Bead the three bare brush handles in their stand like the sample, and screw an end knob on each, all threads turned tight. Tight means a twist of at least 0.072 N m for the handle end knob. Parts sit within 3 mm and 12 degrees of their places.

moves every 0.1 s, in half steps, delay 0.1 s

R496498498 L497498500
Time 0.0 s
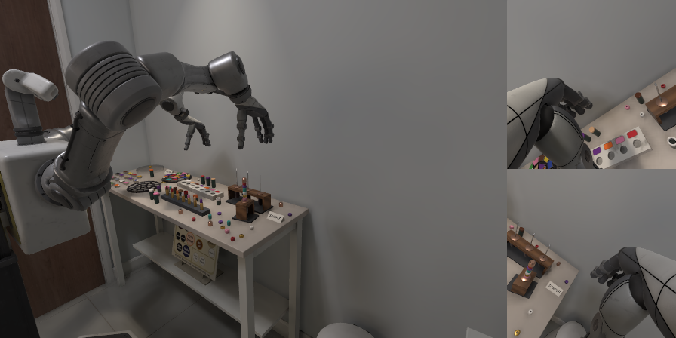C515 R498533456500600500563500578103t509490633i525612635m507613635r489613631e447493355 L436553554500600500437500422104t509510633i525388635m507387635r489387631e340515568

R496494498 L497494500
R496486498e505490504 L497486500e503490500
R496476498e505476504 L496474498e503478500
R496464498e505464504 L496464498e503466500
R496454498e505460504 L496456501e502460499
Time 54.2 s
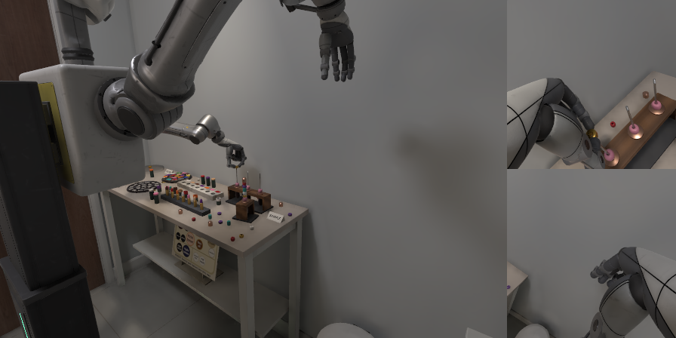C515 R553487440500600500563500578103t509490633i525612635m507613635r489613631e503447338 L480579548509598485414500448003t517463622i519435623m507453573r489456565e365522561

L497540500t499497499
L497558500t499497499
L497564500t499497499
L496560498t499497499e506536488
L496542498t499498500i500502500
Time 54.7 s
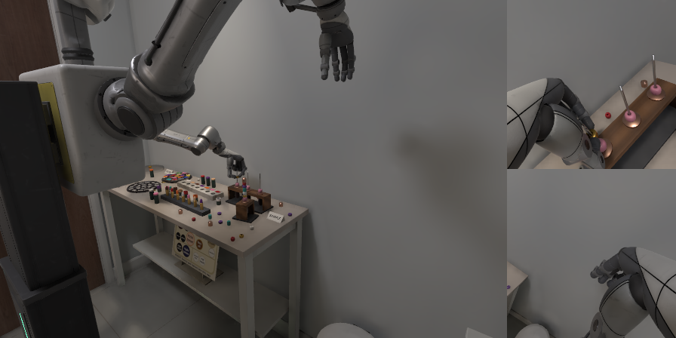C515 R553487440500600500563500578103t509490633i525612635m507613635r489613631e503447338 L480593548509598485414500448003t517463622i519435623m507453573r489456565e365530559

L497520500500498500500t500500501i500501500
Lt500501500i500499500
hold
Lt500501499i500498499
Lt500501500i500498500
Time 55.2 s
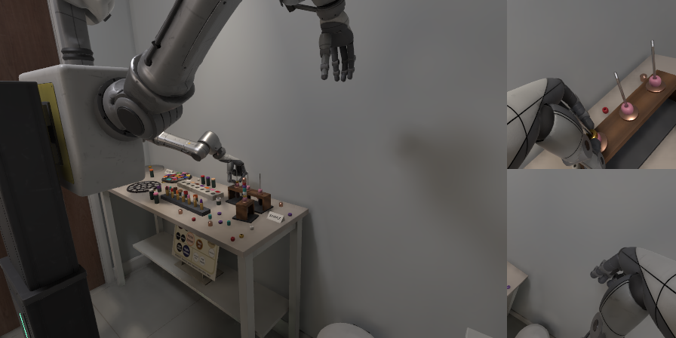C515 R553487440500600500563500578103t509490633i525612635m507613635r489613631e503447338 L480597548509598485415500448005t517465622i518434623m507453573r489456565e366533557

Lt499506500i499495500
Lt499507500i499494501m500500504r500501503
Lm500500505r500501505
Lm500500505r500501505
L497480500m500500503
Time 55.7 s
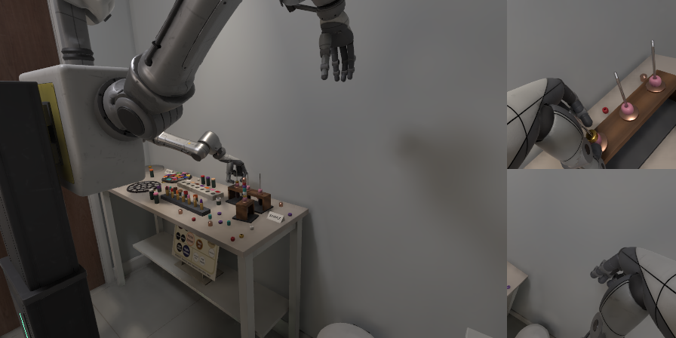C515 R553487440500600500563500578103t509490633i525612635m507613635r489613631e503447338 L480597548509598485415500448016t516472622i517427624m507453577r489457568e366533557

L497450500m500500502r500500502
L497420500
L498402497m500500501e503438518
L498408474500506500500e507440515
L501432436500514500500e516460508
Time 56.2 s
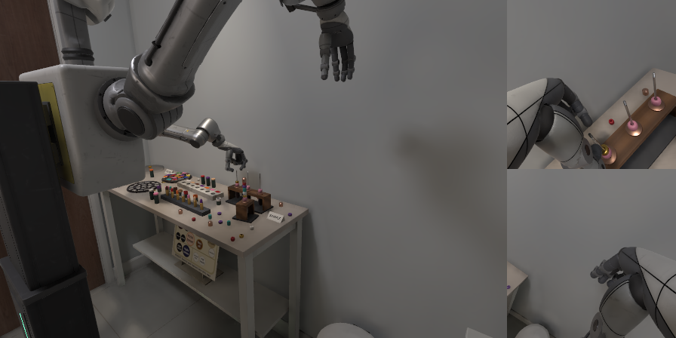C515 R553487440500600500563500578103t509490633i525612635m507613635r489613631e503447338 L480580547509598485415500448016t516472622i517427624m507453580r489457571e365525560

L504456406500520500500e528478501
L505468395500522500500
L505476395500522500500
L504482394498522501500
L504488394498522501500
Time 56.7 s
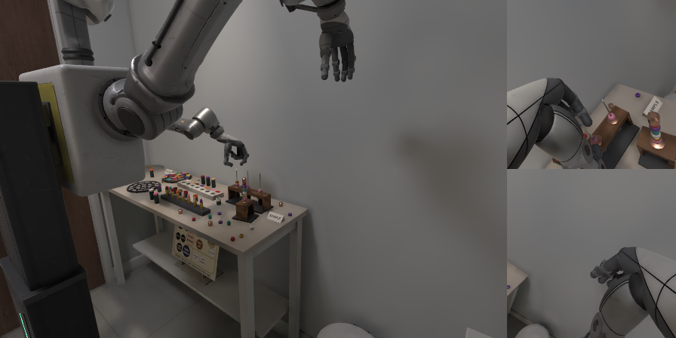C515 R553487440500600500563500578103t509490633i525612635m507613635r489613631e503447338 L481570522507599484407500464016t516472622i517427624m507453580r489457571e372519561

L505496391500522500500
L505506391500522500500
L505514391499524498500e556520478
L505526398499522498500
L503538402498522501500
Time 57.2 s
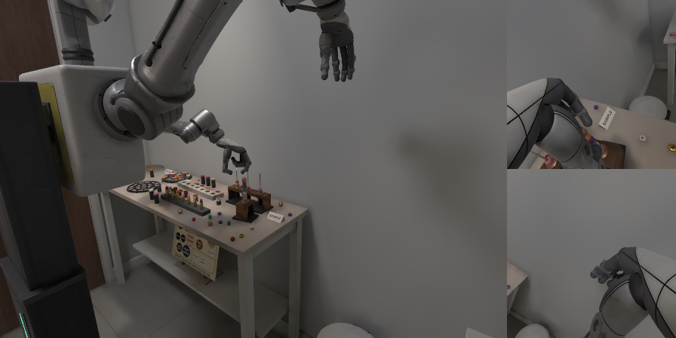C515 R553487440500600500563500578103t509490633i525612635m507613635r489613631e503447338 L483571493503599483401501484016t516472622i517427624m507453580r489457571e386523556

L502552408498522501500
L504564416499522498500
L503578428499522498500
L501588442499522498500e519552465
L500596457499520498500
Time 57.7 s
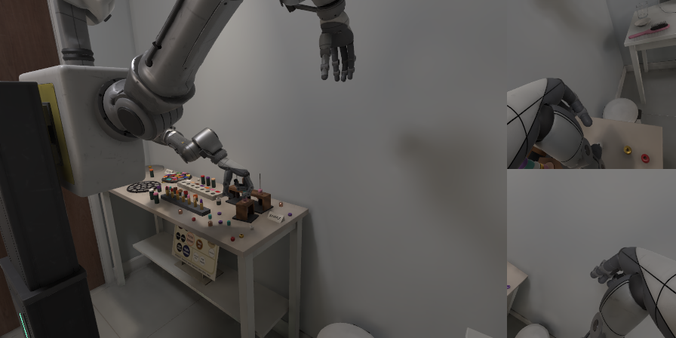C515 R553487440500600500563500578103t509490633i525612635m507613635r489613631e503447338 L485588471499598483400500505016t516472622i517427624m507453580r489457571e397536547

L500602470500516500500
L499596483500510500500
L498580491499506498500
L498556497
L496526501
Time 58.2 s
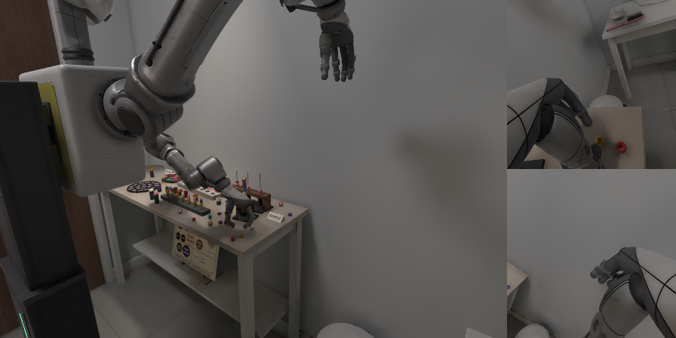C515 R553487440500600500563500578103t509490633i525612635m507613635r489613631e503447338 L485613465497598483401500516016t516472622i517427624m507453580r489457571e397550539

L496504501
hold
hold
L503510500
L506524498t500498500i500502500e507508490
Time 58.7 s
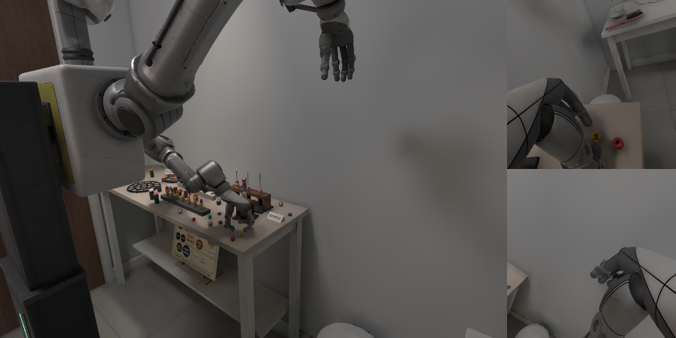C515 R553487440500600500563500578103t509490633i525612635m507613635r489613631e503447338 L485615465497598482401500516016t516472622i517427624m507453580r489457571e396552537

L508528497e507510487
L506524498t500496499i500504498m500500498r500500498e505512486
L500514497t500498500i500502500m500500501r500500501e503510490
Lt500497499i500503499m500499500r500500499e502504496
Lm500500498r500499498
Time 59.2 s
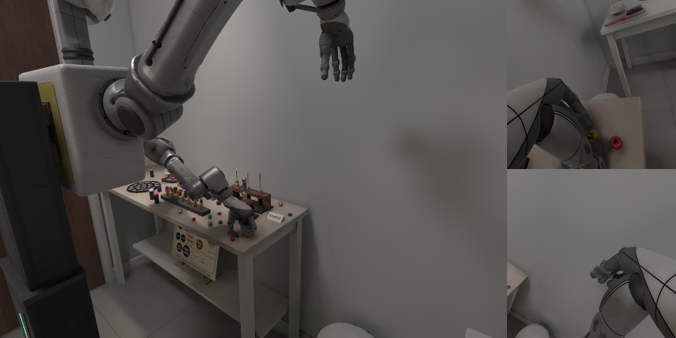C515 R553487440500600500563500578103t509490633i525612635m507613635r489613631e503447338 L487620464497598482401500516012t516469622i518430623m507453579r489457571e397555535

L497502500t500498500i500503500m500500496r500500497
Lt500498500r500500497
L497498500i500502500m500500497r500500497
Lt500498500i500502500m500500497
Lt500498500r500499498
Lt500498500i500502500m500499498
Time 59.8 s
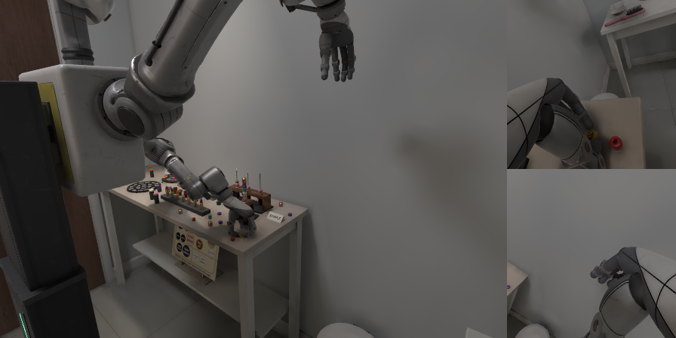C515 R553487440500600500563500578103t509490633i525612635m507613635r489613631e503447338 L487621464497598482401500516007t517466621i518433623m507453574r489456566e397555535

Lt500498500
Li500502500
Lt500498500
hold
hold
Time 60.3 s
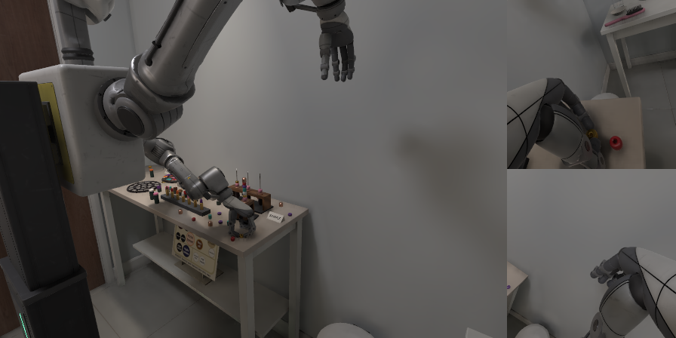C515 R553487440500600500563500578103t509490633i525612635m507613635r489613631e503447338 L487620464497598482401500516005t517464622i519435623m507452572r489455565e397555535

Li500502500m500500501
hold
hold
L497492500t500498500
L496484501
L497480500i500503499
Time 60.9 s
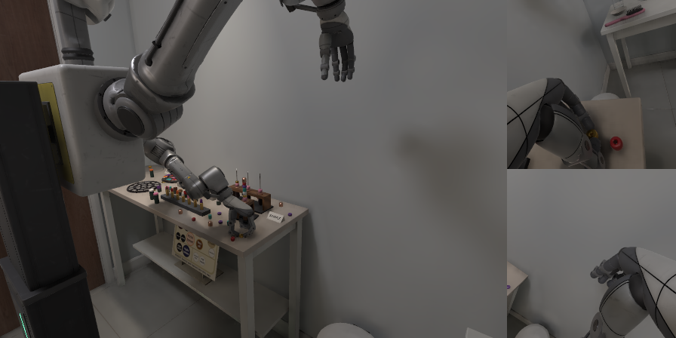C515 R553487440500600500563500578103t509490633i525612635m507613635r489613631e503447338 L487620464497598482401500516004t517464622i519435623m507452573r489455565e397554535

L498482501t500498499
hold
Lt500497499
hold
hold
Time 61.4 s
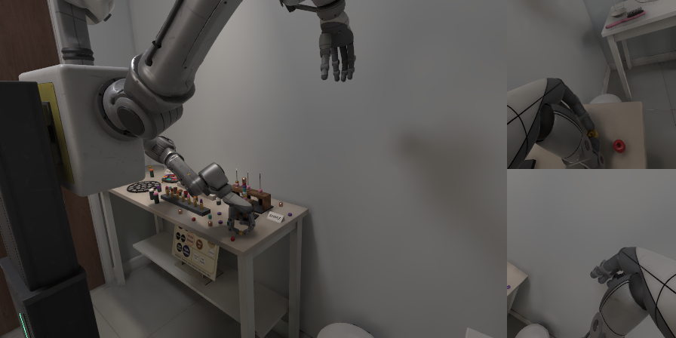C515 R553487440500600500563500578103t509490633i525612635m507613635r489613631e503447338 L487617465497598482401500516004t517464622i519436623m507452573r489455565e397553536

L497470500500494500500
L498442501500488500500
L498418507500486500500e510464520
L497406515500484500500e513454523
L498398527500482500500e511446527
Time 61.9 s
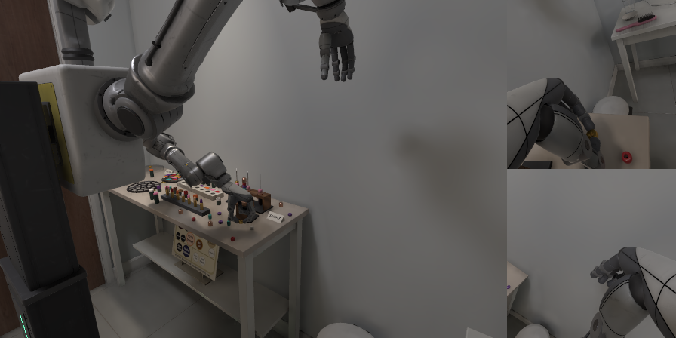C515 R553487440500600500563500578103t509490633i525612635m507613635r489613631e503447338 L487604466499598482400500507004t517464622i519436623m507452573r489455565e398549538

L501400537500480500500
L502406549500480500500
L503414560501480502500i501503499
L503426573501480502500
L503438583500482500500e475446534
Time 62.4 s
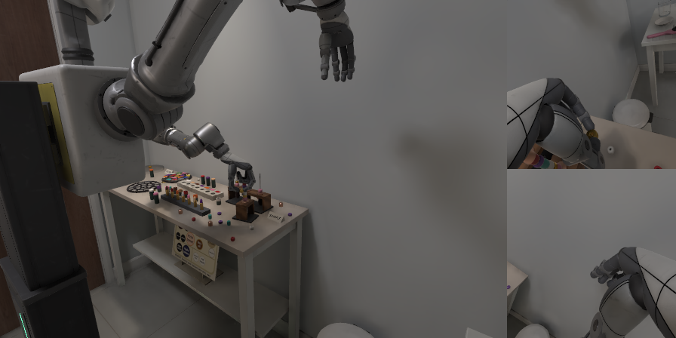C515 R553487440500600500563500578103t509490633i525612635m507613635r489613631e503447338 L488580478502598482401500489004t517464622i519436623m507452573r489455565e398536546

L505452592500482500500t500498500i500503499e470450533
L504462598500480500500
L504476600500480500500
L505486602502480499500
L506498604502482499500
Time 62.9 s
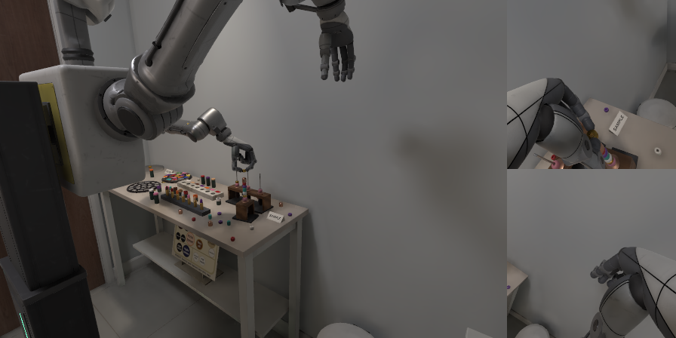C515 R553487440500600500563500578103t509490633i525612635m507613635r489613631e503447338 L490570504505598483404500471004t517464622i519436623m507452573r489455565e389525554

L506506604500482500500
L503516603500482500500e474494509
L504522598502484499500e480494507
L503528580e485502504
L501532557e492512499
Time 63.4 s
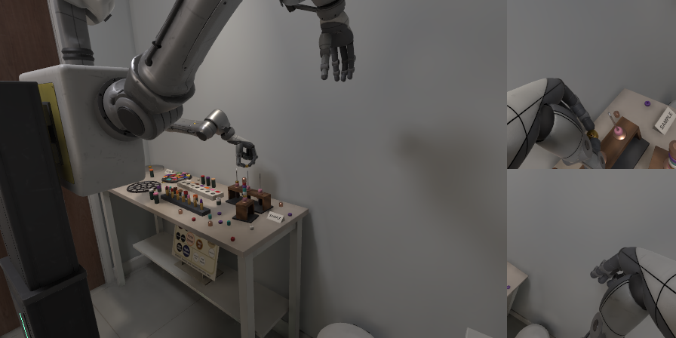C515 R553487440500600500563500578103t509490633i525612635m507613635r489613631e503447338 L492573531508598484410500457004t517464622i519436623m507452573r489455565e381523558

L499520531t500496499e496512498
hold
hold
hold
hold
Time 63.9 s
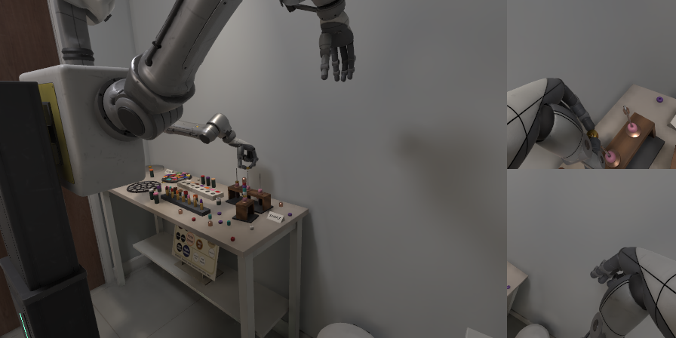C515 R553487440500600500563500578103t509490633i525612635m507613635r489613631e503447338 L493577537508598484410500457003t517464622i519436623m507452573r489455565e379524558

L497508500
L497516500
L497524500
L497532500
L497548500500500500500
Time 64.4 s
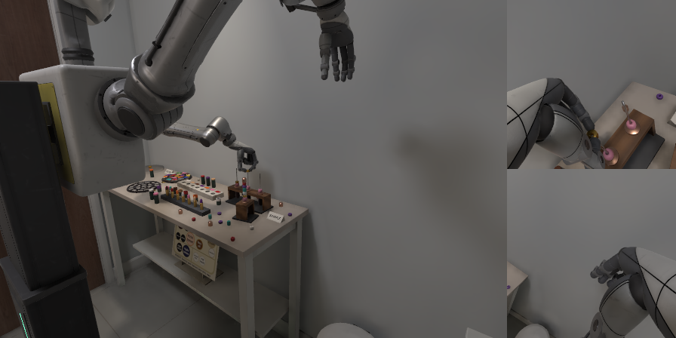C515 R553487440500600500563500578103t509490633i525612635m507613635r489613631e503447338 L493581537508598484410500457003t517464622i519436623m507452573r489455565e379526557

L497562500
L497564500
L497556500t500498499
L497532500t500499500i500501500
L497508500500498500500t500501500i500499500
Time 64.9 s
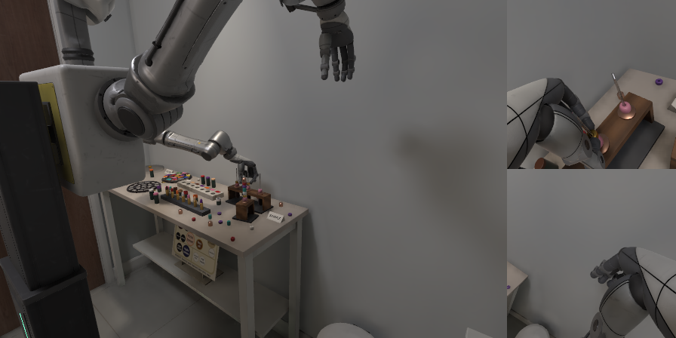C515 R553487440500600500563500578103t509490633i525612635m507613635r489613631e503447338 L493597537507598484410500457004t517464622i519436623m507452573r489455565e379536554

L497498500
Lt500501500i500499500
Lt500501500i500499500
Lt499503500i499497500
Lt499506500i499494500m500500502r500500502
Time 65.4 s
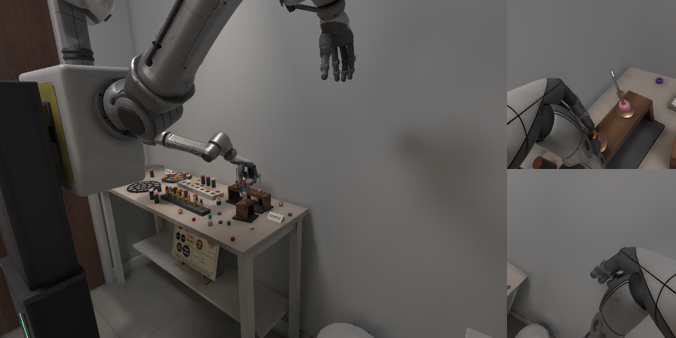C515 R553487440500600500563500578103t509490633i525612635m507613635r489613631e503447338 L493597537507598484410500456006t517465623i519434624m507452573r489455565e379537553

Lt499506500i499493500r500501504
Lm500501505r500501505
Lm500501505
L497492500t500498500i500502500r500500503
L497466500t500496499i500503499r500500501e503472510
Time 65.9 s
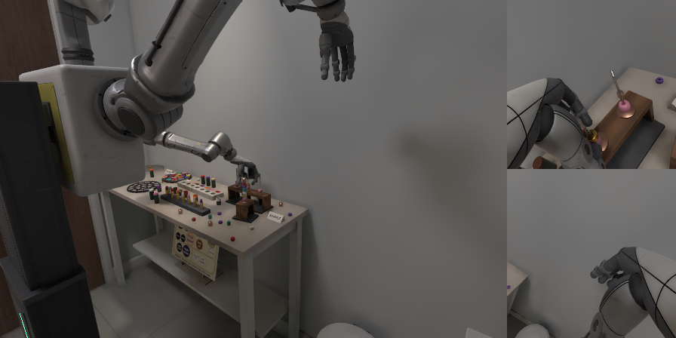C515 R553487440500600500563500578103t509490633i525612635m507613635r489613631e503447338 L493597537507598484410500456015t516472623i517427624m507453579r489456570e379537553

L497436500t500498500i500501500r500500501
L496410501t500498499i500502499
L487404503500498500500t500501500i500501500
L451434512500490500500
L413470521500480500500
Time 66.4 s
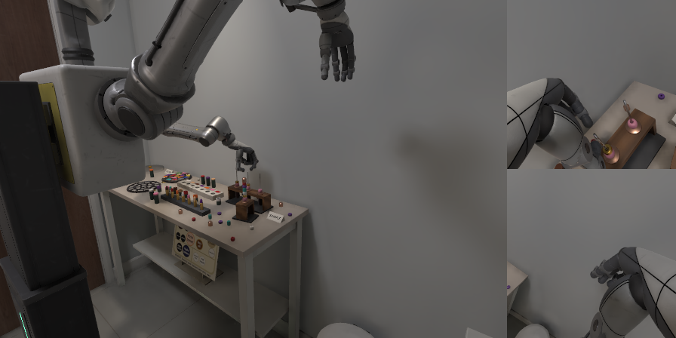C515 R554487440500600500563500578103t509490633i525612635m507613635r489613631e503447338 L491578537508598484411500455011t517469622i518429623m507453580r489456571e378527557

L393494529500476500500e408498515
L389500529500474500500e407498510
L391506528498474501500e405500504
L392508527498474501500t500499500e406502499
L392508527500474503500e405498494
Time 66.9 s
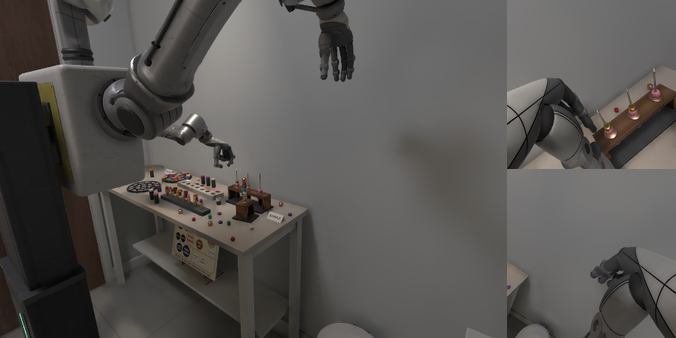C515 R553486440500600500563500578103t509490633i525612635m507613635r489613631e503447338 L464577545512598486423501436012t516470622i518429623m507453580r489456571e355526561

L391510528500474503500e407494490
L392512527500476500500e406490486
L391514528500476500500
L393514529498474501500
L395516527500474503500
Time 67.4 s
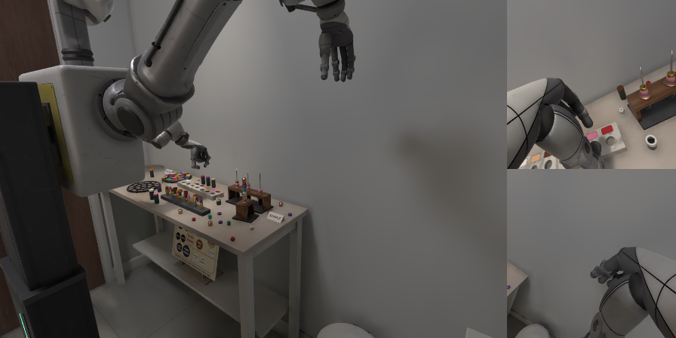C515 R553487440500600500563500578103t509490633i525612635m507613635r489613631e503448338 L436580552515598490440501420011t517469622i518429623m507453580r489456571e328524557

L395518527501476502500
L397518526500476500500e419470466
L394522526498474501500e423462465
L395524525498474501500
L397528526501474502500
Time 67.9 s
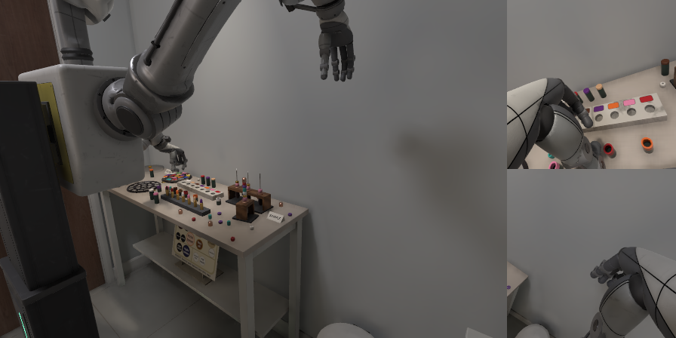C515 R553487440500600500563500578103t509490633i525612635m507613635r489613631e503447338 L408585560517598493460500408011t517469622i518429623m507453580r489456571e305517549

L399530526501474502500
L401534525500476500500
L401538525500476500500
L404544523500474500500
L409552522500476500500e476484478
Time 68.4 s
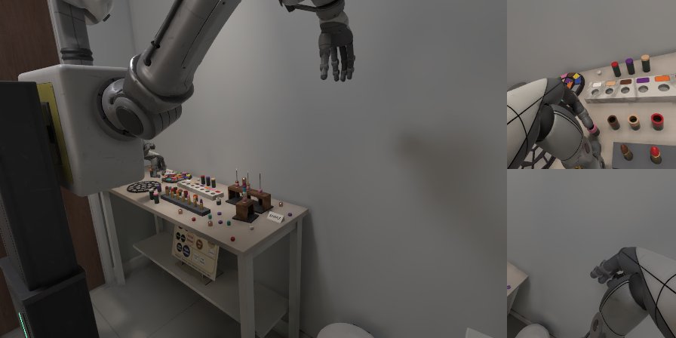C515 R553487440500600500563500578103t509490633i525612635m507613635r489613631e503447338 L382594567518598497483500402011t517469622i518429623m507453580r489456571e289508538

L419564522501482502500
L431572518501488502500
L453574511500494500500
L474564505
L490538500
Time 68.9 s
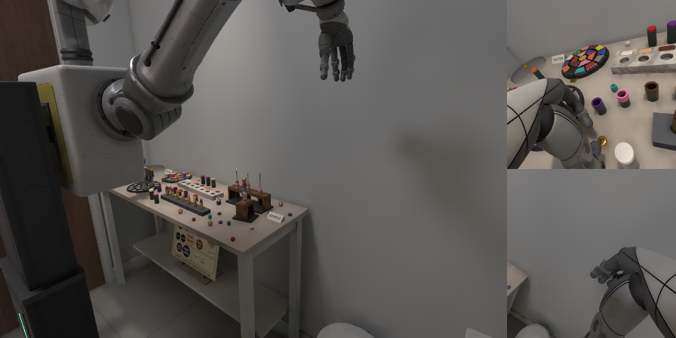C515 R553487440500600500563500578103t509490633i525612635m507613635r489613631e503448339 L365612572518598499495500400011t517469622i518429623m507453580r489456571e284510533

hold
L499498498
hold
hold
hold
L504508502
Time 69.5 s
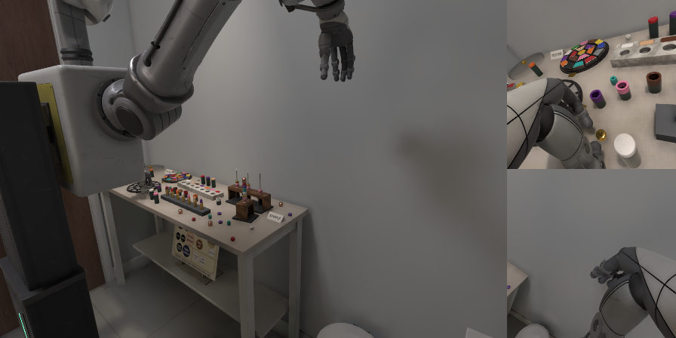C515 R553487440500600500563500578103t509490633i525612635m507613635r489613631e503448339 L364615572518598499495500400011t517469622i518429623m507453580r489456571e284514533

L511520504
L511526504
L510524503
L506514501
hold
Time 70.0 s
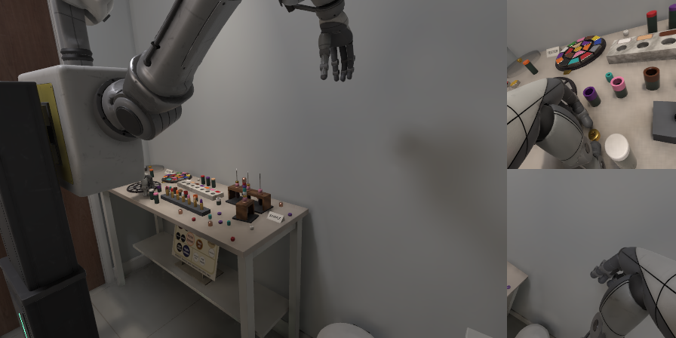C515 R553487440500600500563500578103t509490633i525612635m507613635r489613631e503448339 L366620573518598499495500400011t517469622i518430623m507453580r489456571e285520533

Lt500497501i500502501
Lt500496501i500504501
hold
Lt501495500i501504500
Lt501495500i501505500
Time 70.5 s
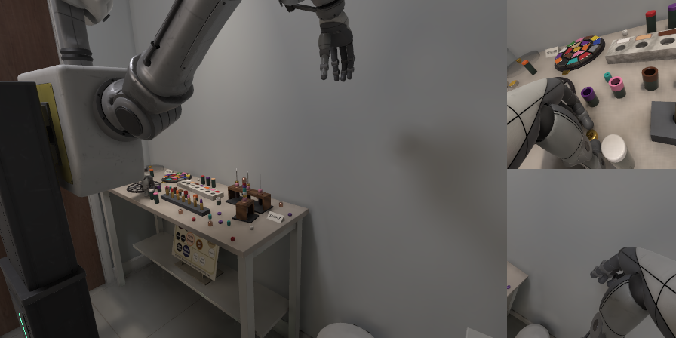C515 R553487440500600500563500578103t509490633i525612635m507613635r489613631e503448339 L366620573518598499495500400006t517465622i518433623m507453580r489456571e285520533

Lt501495500
Lt500499500i500501500
Lt500497499i500502499m500500498r500500497
Lm500500497
L499500498t500496499i500504499m500500496r500500497
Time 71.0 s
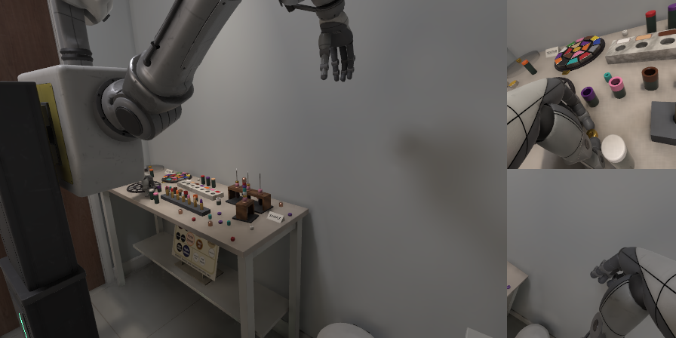C515 R553487440500600500563500578103t509490633i525612635m507613635r489613631e503448339 L366620573518598499495500400003t517463622i519435623m507453579r489456571e285520533

Lm500500497r500500497
Lm500500497r500500497
L498500497
Lm500499498r500499498
hold
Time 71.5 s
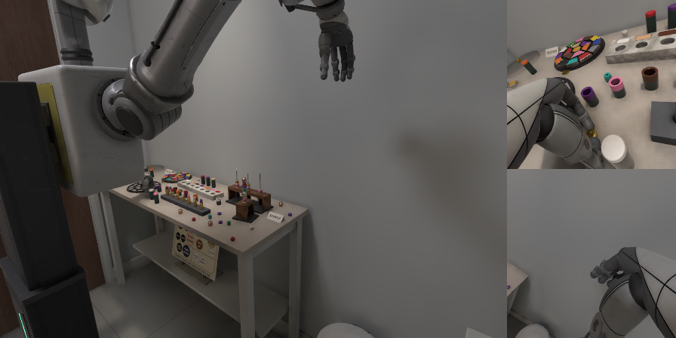C515 R553487440500600500563500578103t509490633i525612635m507613635r489613631e503448339 L366620573518598499495500400002t517463622i519435623m507453574r489456565e285520533

L499494498
L499484498
L499476498
L499472498
L499472498
L499472498r500500501
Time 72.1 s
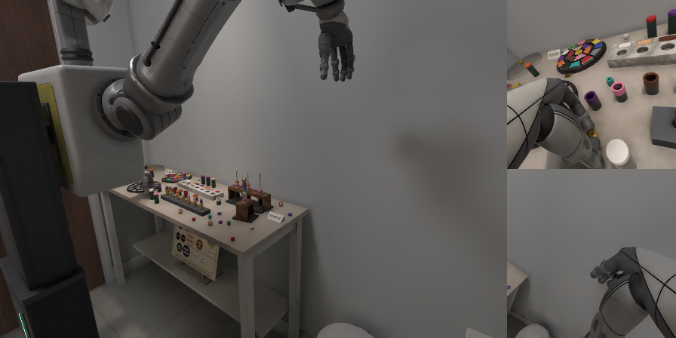C515 R553486440500600500563500578103t509490633i525612635m507613635r489613631e503448339 L366616573518598499495500400003t517463622i518435624m507452573r489455564e285517533

L499480498
hold
hold
L499498498
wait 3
L500498497
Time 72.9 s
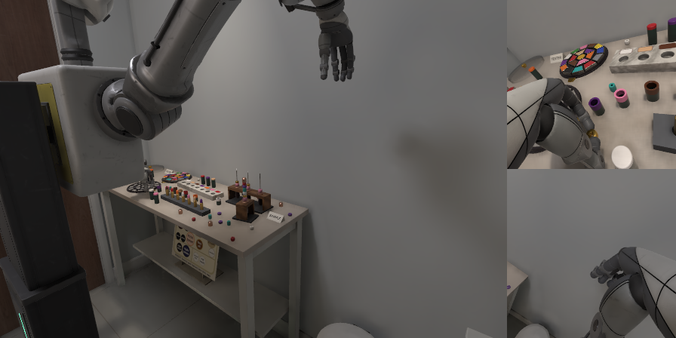C515 R553487440500600500563500578103t509490633i525612635m507613635r489613631e503448339 L366612573518598499495500400003t517463622i518435624m507452573r489455565e284513533

hold
hold
hold
L503472498500502500500e502472506
L511442494500508500500
L527422489500512500500
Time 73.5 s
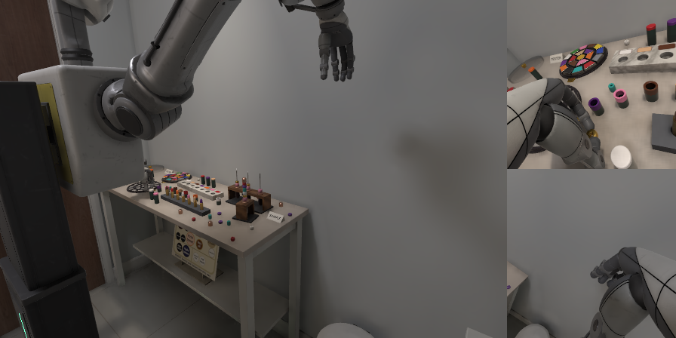C515 R553486440500600500563500578103t509490633i525612635m507613635r489613631e503448339 L367611573518598499494500400003t517463622i518435624m507452573r489455565e284511534

L547416482500514500500
L564418479500516500500
L576428475500516500500
L585440470500516500500
L590450466500516500500
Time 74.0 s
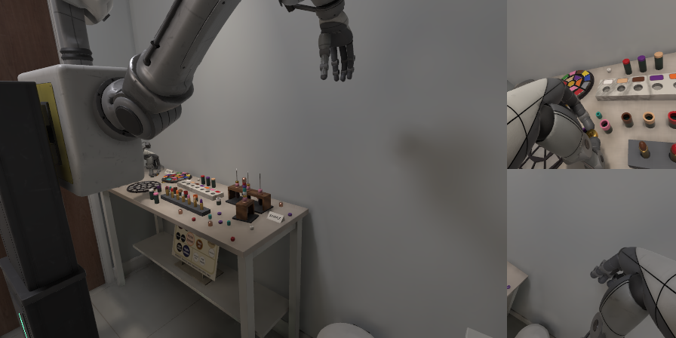C515 R553487440500600500563500578103t509490633i525612635m507613635r489613631e503447339 L380590569518598497481500402003t517463622i518435624m507452573r489455565e287502537

L593458467500518500500e552536541
Re497496502 L595464466500518500500e562540545
L596468464500516500500e572546545
L599472465499516498500
L599476465499516498500
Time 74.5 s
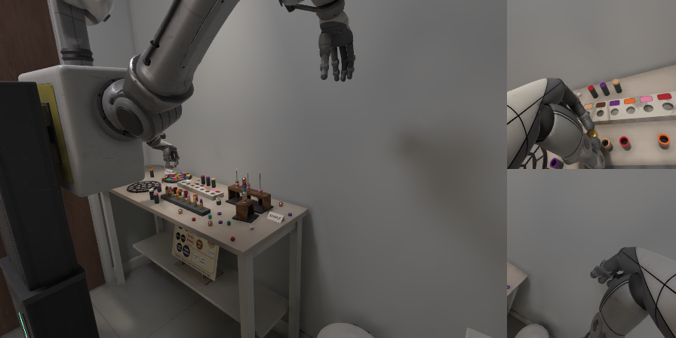C515 R553486440500600500563500578103t509490633i525612635m507613635r489613631e503447339 L405579560516599494467500406003t517463622i518435624m507452573r489455565e301512547

L599480465500516500500
L599482465500516500500e602538535
L600484464502516499500e604530531
L600486464502516499500
L599490465499516498500
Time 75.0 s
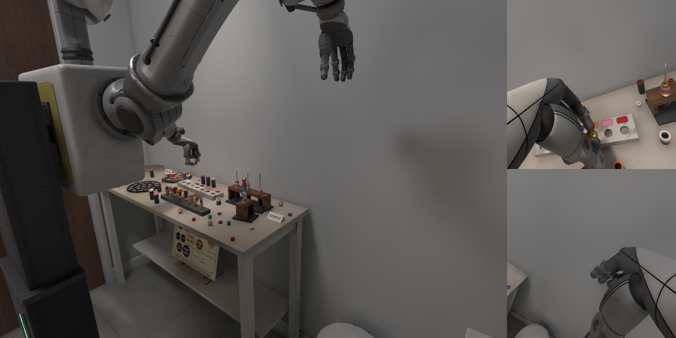C515 R553487440500600500563500578103t509490633i525612635m507613635r489613631e503446339 L432575551515598492453500412003t517463622i518435624m507452573r489455565e326523557

L599490465499516498500
L599492465502516499500e604514508
L599494465502516499500e604508504
L599496465500516500500e603508497
L600496464499516498500e597508492
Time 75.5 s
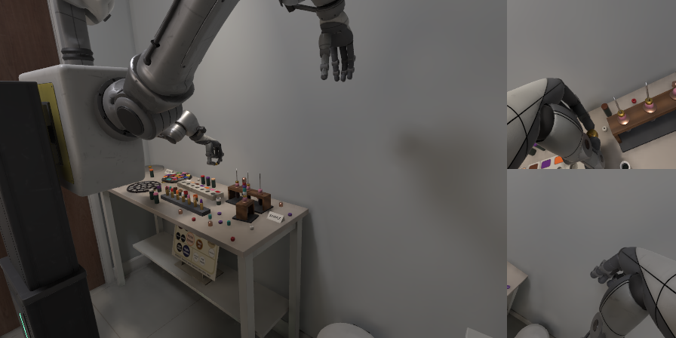C515 R553487440500600500563500578103t509490633i525612635m507613635r489613631e502447339 L459573541513599490440500420003t517463622i518435624m507452573r489455565e354528560

L599498465500516497500t500497499e593506487
L597502466500516497500t500496499i501504498r500500499e592504482
L597504466500514497500t500496499
L599506465500510497500t500496499
L596508467500506497500
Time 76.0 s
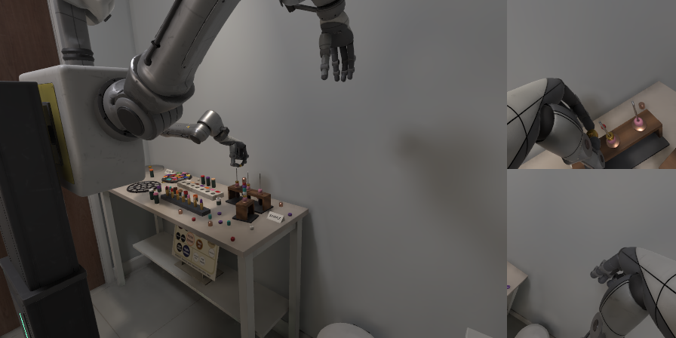C515 R553487440500600500563500578103t509490633i525612635m507613635r489613631e502447338 L487573532512599488429499429003t517463622i519435623m507452573r489455565e380529556

L579514472e579504465
L560516479
L532512489
hold
Lt499497499i500503499
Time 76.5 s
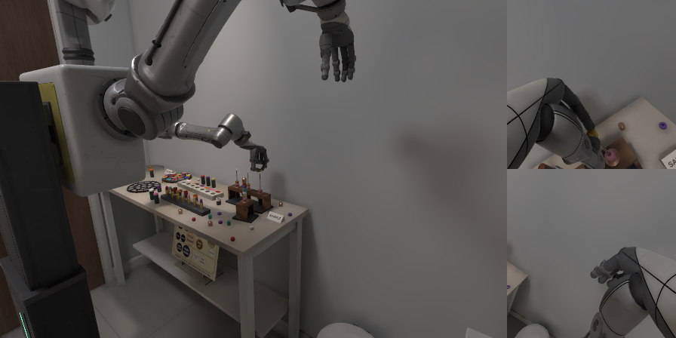C515 R554487440500600500563500578103t509490633i525612635m507613635r489613631e502446338 L506577525511599487427500431003t517463623i519436623m507452573r489455565e398530548

hold
hold
hold
hold
L497498502
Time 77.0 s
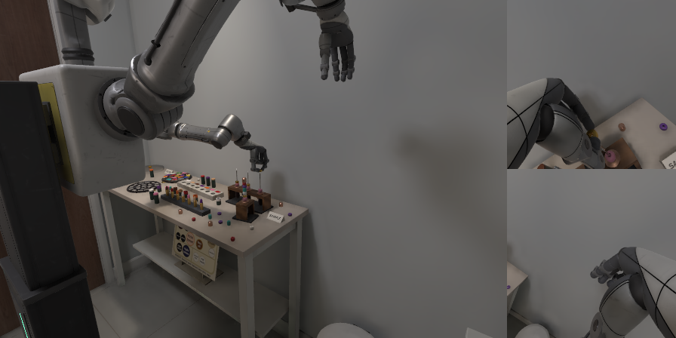C515 R553487440500600500563500578103t509490633i525612635m507613635r489613631e502447338 L506577525512598487427500431003t517463623i519435623m507452573r489455565e398531548

hold
hold
hold
hold
L496506498
L494516499
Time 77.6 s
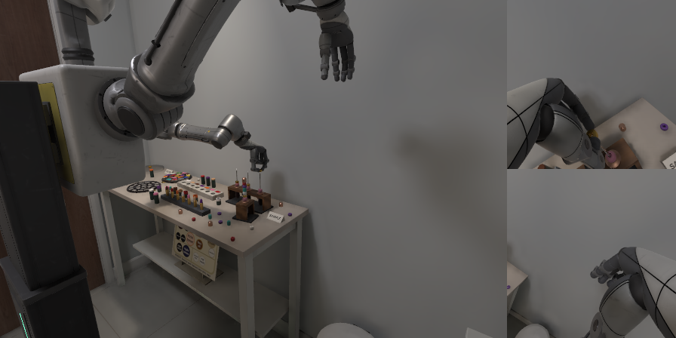C515 R553487440500600500563500578103t509490633i525612635m507613635r489613631e502447338 L506577525512598487428500431003t517463623i519435623m507452573r489455565e398531548

L494524499
L497532500
L497548500
L497562500
L496564498e499532486
